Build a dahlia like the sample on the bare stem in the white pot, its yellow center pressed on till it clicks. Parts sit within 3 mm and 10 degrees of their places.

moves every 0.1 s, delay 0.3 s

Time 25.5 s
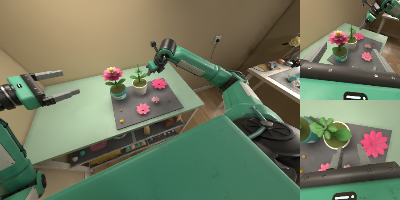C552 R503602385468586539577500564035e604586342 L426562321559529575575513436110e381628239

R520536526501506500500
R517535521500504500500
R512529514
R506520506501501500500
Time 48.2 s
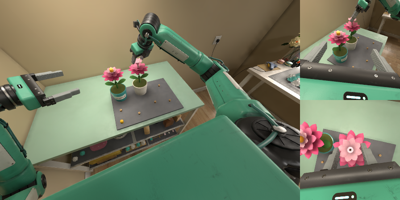C552 R481581388465586536573501568054e580578354 L427562321559529575575513436110e381629239

R501503499
hold
R500500499
hold
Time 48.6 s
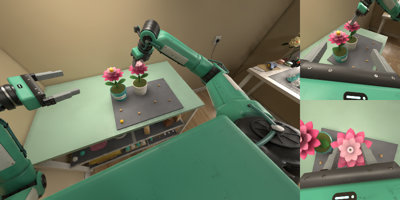C552 R481586388465587536573501568054e582581353 L427562321559529575575513436110e381629239

R500500499500500500510
R500500499500500500509
hold
hold
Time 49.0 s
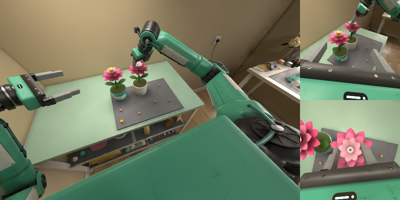C552 R482586388465586536573501568054e582581353 L426562321559529575575513436110e381629239

hold
hold
R500491498
R500483496
R497481485
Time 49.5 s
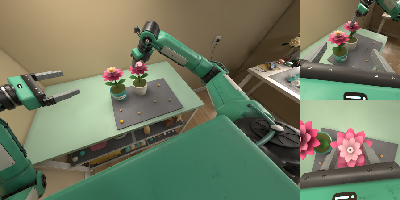C552 R481586388465587536573501568063e582581353 L427562321559529575575513436110e381629239

R494484472500499500476
R490493459500498500500
R487503450500498500500
R485515449500497499500
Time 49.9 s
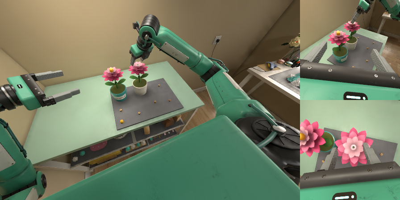C552 R480580383465586536573501568063e580579354 L427562321559529575575513436110e381629239

R484524452500497499500
R484532457500497500500
R484537460499497500500
R484540463499496499500
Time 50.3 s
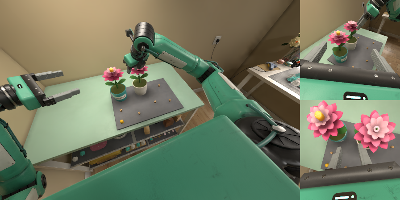C552 R475584364464587535570500571039e575580355 L427562321559529575575513436110e381629239

R483541464500496499500
R483541464500497500500
R483540464500497500500
R484538463500497500500
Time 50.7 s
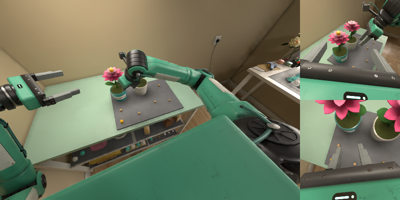C552 R468600348463587533567500574039e569589353 L426562321559529575575513436110e381629239

R484538462500497500500
R485539464500497500500
R488538468
R494531480499499500500
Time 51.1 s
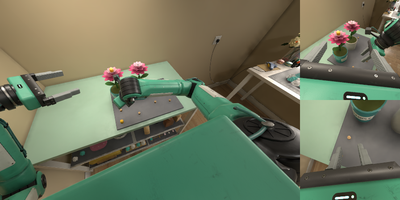C552 R460617332462587532564499577039e562600349 L427562321559529575575513436110e381629239

R498524490
R500513497
hold
hold
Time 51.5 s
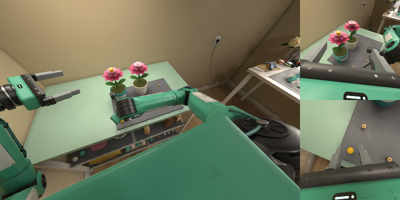C552 R456632322462587530562500578039e556610344 L427562321559529575575513436110e381629239

hold
hold
hold
R502499500
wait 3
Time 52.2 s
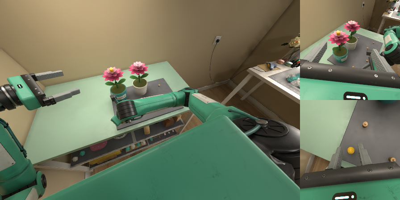C552 R456634321462587530562500579039e557612343 L426562321559529575575513436110e381629239

R500507500501500500492
R499515500
R499516499
R500512499
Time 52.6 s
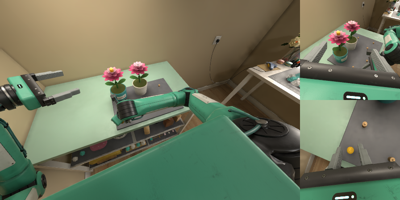C552 R456634321462587530562500579039e557612343 L426562321559529575575513436110e381629239

R501507499
hold
hold
R501499500500500501477
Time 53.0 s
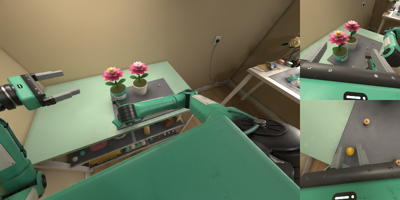C552 R455641321462587531562499579031e558614341 L427562321559529575575513436110e381629239

hold
hold
hold
R500499499
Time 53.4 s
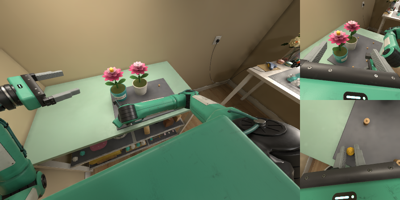C552 R456641322461587531562500579020e559614341 L427562321559529575575513436110e381629239

hold
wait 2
R501493499
R501486500
R503476505
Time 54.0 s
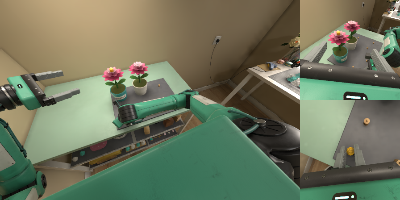C552 R455641322461587531562500579020e559614341 L426562321559529575575513436110e381629239

R506469510
R510463520
R513462527
R516462532
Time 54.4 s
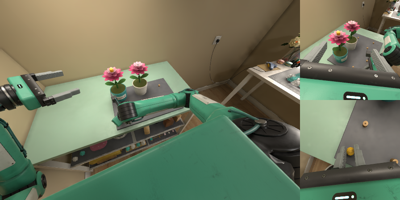C552 R456636322461587531562500579020e558612342 L426562321559529575575513436110e381629239

R517462533
R517461533
R516462531
R516461530500500499500
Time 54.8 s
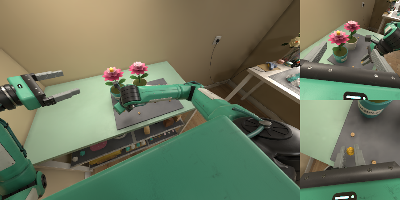C552 R461620333461587531562500579020e563603347 L426562321559529575575513436110e381629239

R516460530
R516459530
R516461531
R516463533
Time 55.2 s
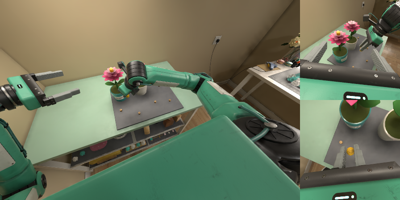C552 R467604347462587530562500579020e571592352 L426562321559529575575513436110e381629239

R516466535
R517470539
R517475541
R517484541
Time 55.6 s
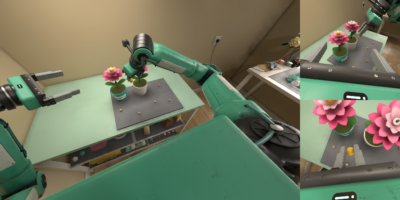C552 R474587360462587530562500579020e576582354 L427562321559529575575513436110e381629239

R515492537
R511501526
R506506514
R502505505
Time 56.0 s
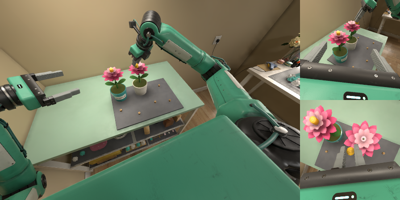C552 R481577378462587530562500579020e582576354 L426562321559529575575513436110e381629239

hold
R500499499
hold
hold
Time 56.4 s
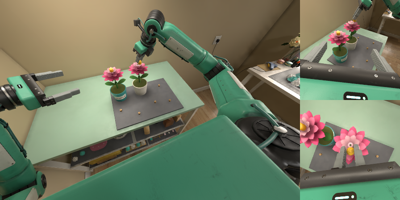C552 R484579385462587530562500579020e584576353 L426562321559529575575513436110e381629239

hold
hold
R500499498
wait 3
R495500502
R491502505
R492506505
